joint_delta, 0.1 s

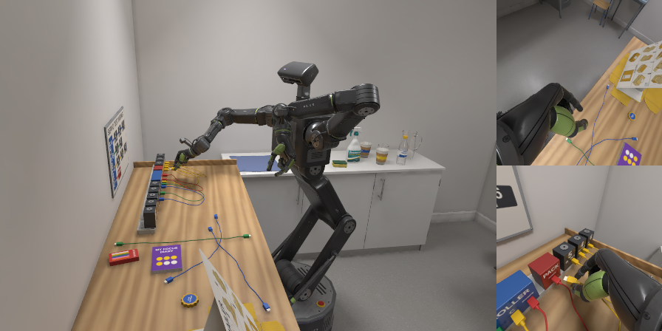R joints 75 60 -98 104 27 -88 153, 533 -417 87, 52 -7 -85, 3 -99 10, 3, tips 17 33 125, 16 57 126, 6 45 63, -10 43 55, -22 42 51. L joints -6 130 21 133 98 -88 -159, 371 368 330, 69 10 -71, 56 -70 44, 8, tips 14 -31 125, 16 -63 126, 7 -43 74, -10 -40 66, -22 -40 59. Torso joints 439. Base. Camera 964 1380 781, -41 -84 -35, -90 43 3

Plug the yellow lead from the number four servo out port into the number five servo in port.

R499481525457547445532497t501513496i502487496m500500500r500500500l500500500 L500500500500500500500501t500500500i500500500m500500499r500500500l500500500 B500500500
